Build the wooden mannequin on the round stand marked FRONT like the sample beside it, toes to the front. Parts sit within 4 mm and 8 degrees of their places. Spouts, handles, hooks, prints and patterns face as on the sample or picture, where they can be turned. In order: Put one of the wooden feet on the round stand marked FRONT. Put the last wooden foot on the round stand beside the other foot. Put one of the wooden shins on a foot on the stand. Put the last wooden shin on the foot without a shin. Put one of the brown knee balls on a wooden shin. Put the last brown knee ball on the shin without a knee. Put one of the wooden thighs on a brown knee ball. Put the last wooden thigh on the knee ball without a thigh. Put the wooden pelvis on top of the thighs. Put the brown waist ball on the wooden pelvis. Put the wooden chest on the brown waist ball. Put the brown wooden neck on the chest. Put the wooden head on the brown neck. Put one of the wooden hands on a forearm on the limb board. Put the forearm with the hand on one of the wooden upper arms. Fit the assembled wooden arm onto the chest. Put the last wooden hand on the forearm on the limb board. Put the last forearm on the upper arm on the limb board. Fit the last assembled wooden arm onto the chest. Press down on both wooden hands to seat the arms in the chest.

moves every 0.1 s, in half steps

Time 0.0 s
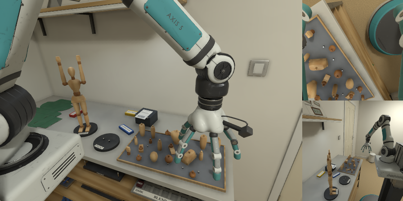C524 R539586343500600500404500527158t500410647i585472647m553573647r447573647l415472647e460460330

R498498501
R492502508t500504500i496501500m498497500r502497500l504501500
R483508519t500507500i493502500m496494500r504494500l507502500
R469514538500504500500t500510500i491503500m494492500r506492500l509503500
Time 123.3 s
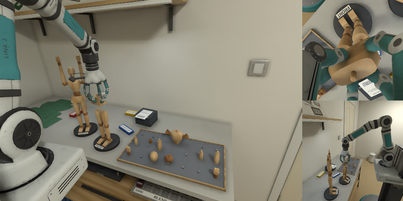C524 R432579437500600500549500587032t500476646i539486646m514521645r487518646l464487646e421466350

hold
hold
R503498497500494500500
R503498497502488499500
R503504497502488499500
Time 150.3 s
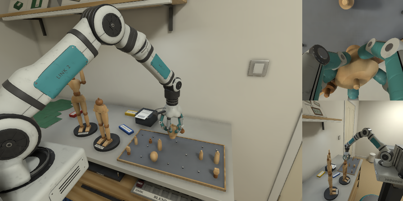C524 R524622429500600500544500590047t500482645i526489644m522531646r478532646l473489645e467496373

R414434505i493508496l509509496
R414436505
R414436505
R414436505500502500500t500509495i493508496r510483493l508510495
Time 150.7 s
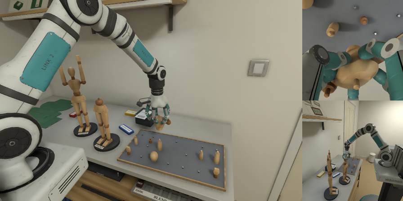C524 R506609431500600500545499589047t500483645i526490644m522531646r478532646l472489645e454483368

R412436504
R412436504499502502500
R414436503499502502500i494509497m490483493r510482493l508511496
R416436505
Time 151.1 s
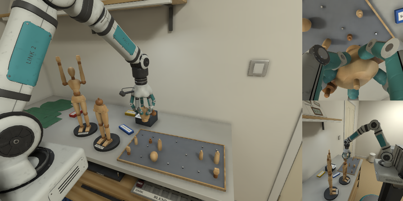C524 R487596432500600500546500589047t500483645i526490644m522531646r478532646l472490645e442474361

R414436505501502502500
R414436503
R414436503500502500500
R416436505500502500500
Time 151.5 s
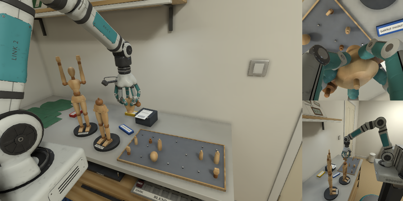C524 R468582433501600500547500588047t500483645i526490644m522531646r478532646l472490645e431468353

R416436505t500508496i494510497r509482493l507512496
R416438505501502502500
R414438505
R416436503
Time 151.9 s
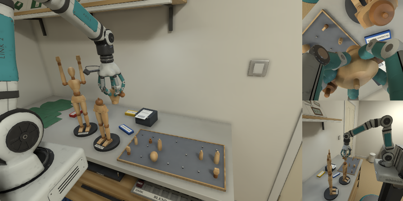C524 R450569434501600500549499587047t500483645i526490645m522531646r478532646l472490645e424465345

R420438504
R426444504t500507497i495511497r508482493l507513496
R440454502
R460468499499502502500
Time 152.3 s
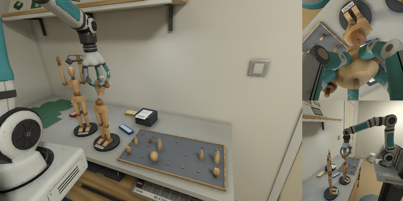C524 R435559435501600500549499587047t500483645i527490645m522531646r478532646l472490645e420463339

R479480500
R492490500
hold
hold
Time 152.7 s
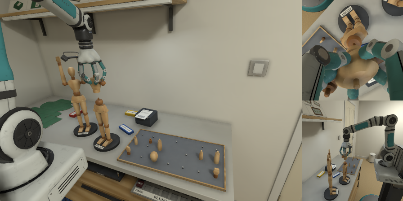C524 R431555436500600500549500587047t500483645i527491645m522531646r478532646l472490645e420463339

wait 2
R503498497
R505498496
R505498495
R505498495
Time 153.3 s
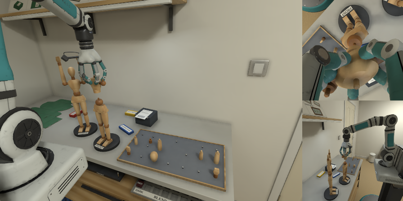C524 R431555435500600500549501587047t500483645i527491645m522531646r478532646l472490645e420463339

R503498497
hold
hold
R501508498
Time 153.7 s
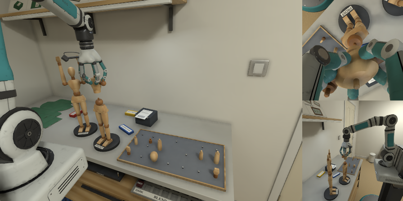C524 R431556436500600500549500587047t500483645i527491645m522531646r478532646l472490645e420463339

R501520498
R501528498502498499500
R502528499
R501522498
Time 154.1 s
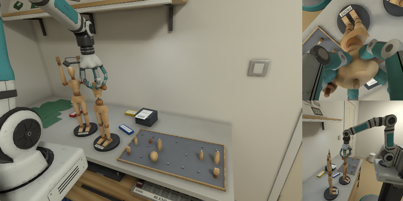C524 R431562436500600500549500587047t500483645i527491645m522531646r478532646l472490645e420464340

R501514498
R501508498
R501506498
R501506496
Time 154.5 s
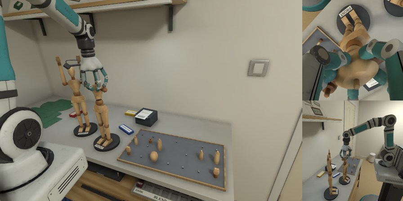C524 R431564436500600500549500587047t500483645i527491645m522531646r478532646l472490645e420464341

R501508496
hold
hold
R501514498t500509495i492512494m487477488r513476488l510514493
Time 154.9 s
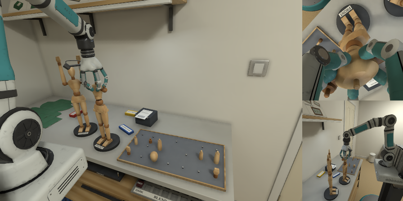C524 R431564436500600501549499587047t500483645i527491645m522532646r478532646l472490645e420464341

R503520495t500515491i483515489m481470482r518469482l519517488
R502524493t500516490i482515488m481469481r519468481l520517487
R500526494498500501500m481470482r518469482l520518488
R501522496t500515491i482516489m483471484r517471484
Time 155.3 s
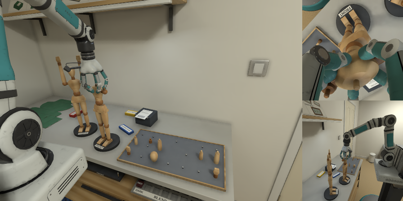C524 R431567435500600501549499587046t500484644i526491644m521531645r478532645l473490644e420464342

hold
Rt500518488i477508486m482473485r518473485l525509485
hold
hold
R501504496i482512489l518514489
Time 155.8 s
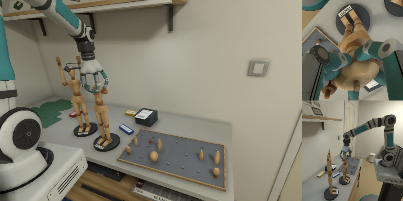C524 R431567436500600502549498587046t500484644i519487641m521532645r478533645l481486641e420464342

R501496498i487514491l510517492
R501494498i491515493r518472485l508518493
Ri491516493m483471485l508519493
hold
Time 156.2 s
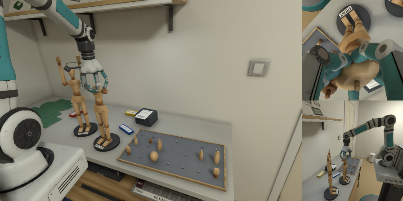C524 R431567436500600500549499587046t500485644i517487641m521532646r478533646l482486641e420464342

Ri492517494r517471485l507520493
Rt500513493i492510495m487477490r513477490l508513495
Rt500504498i498504499m495492498r505492498l502505499
Rt500499500i501500500m499500500r500499500l500499500
Rm500501500r500501500l499500500
Rt500499499i501500499
Ri501500499m500500499r500500499l499500499
Rt500497500i503499500m501501500r499501500l497500500
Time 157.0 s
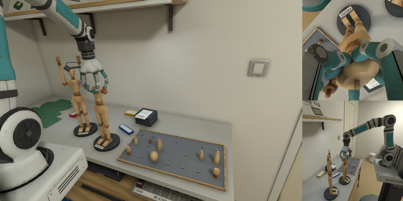C524 R431566435500600500549500587052t500482644i518486641m523535646r477536646l481485642e420464342

Rt500490502i511499503m504505500r495504500l489500502
Rt500482502i517500504m508508500r492508500l482500503
Rt500479502i520500504m509509500r491509500l480500504
Rt500480501i519499503m508509500r492510500l482499503
